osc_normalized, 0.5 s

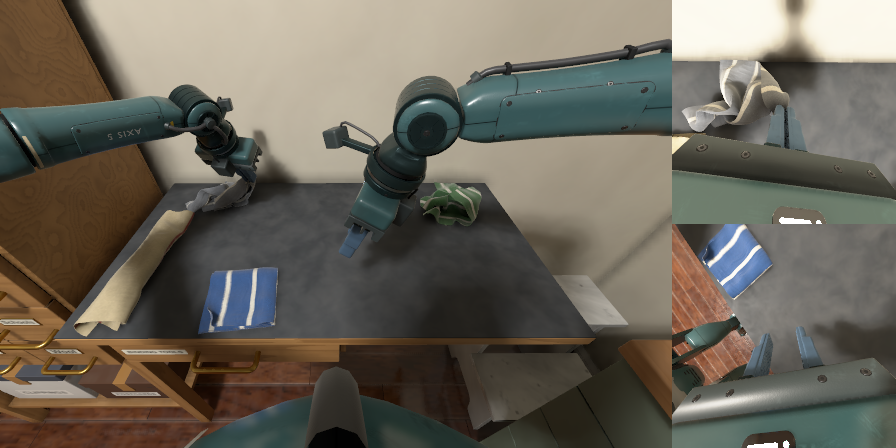R 410 -24 991, 11 31 -94, 94 -33 0, 34. L 652 201 952, 47 -11 -87, -23 -97 -1, 3. Base. Head 0 42. Camera 113 0 1291, 74 0 -67, 0 -100 0

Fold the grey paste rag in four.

[0.000, 0.000, 0.000, 0.000, 0.000, 0.000, 0.38, -0.179, -0.107, 0.461, -0.057, -0.185, -0.066, 0.91, 0.000, 0.000, 0.000, 0.000, 0.000]
